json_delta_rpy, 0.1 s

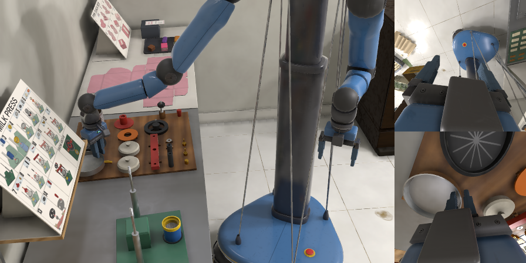R 375 -657 40, 0 0 -100, -99 17 0, 19. L 220 215 154, 0 0 -100, 0 -100 0, 94. Base. Camera 1492 370 1115, -73 -38 -57, -43 90 -5

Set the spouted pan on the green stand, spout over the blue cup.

{"right": {"position": {"x": -0.1, "y": 0.1, "z": -0.5}}}
